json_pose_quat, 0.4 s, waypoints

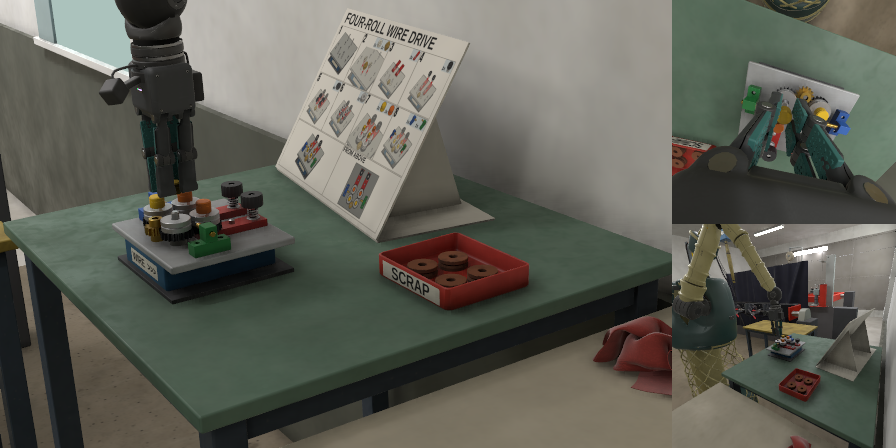R 586 -115 1001, 1 -1 -100, 35 94 0, 17. Base. Camera -262 -1078 1379, 73 60 -34, 62 -78 -5
{"arm": {"position": [0.586, -0.115, 1.001], "rotation": [0.003, 0.178, 0.984, -0.003], "gripper": 0.017}, "base": [0.000, 0.000, 0.000]}

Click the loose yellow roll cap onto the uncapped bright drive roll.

{"arm": {"position": [0.585, -0.113, 0.983], "rotation": [0.002, 0.178, 0.984, -0.001], "gripper": 0.014}}
